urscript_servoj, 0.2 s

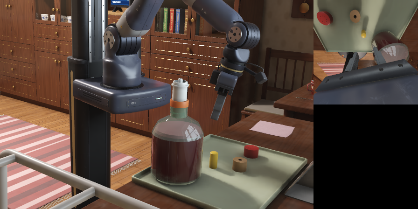R joints 1 51 68 -8 73 -32, 560 -37 172, -20 -13 -97, 56 -83 0, 46. Torso joints 516. Base. Camera 1253 -870 490, -72 64 -27, 65 76 3
servoj([0.0147, 0.8827, 1.1835, -0.1408, 1.2787, -0.5545])
rq_move(149)
set_torso([0.516])
set_base([0.000, 0.000, 0.0000])

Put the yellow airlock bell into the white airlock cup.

servoj([0.0009, 0.9754, 1.1826, -0.1655, 1.2082, -0.5521])
set_base([0.000, 0.000, 0.0001])
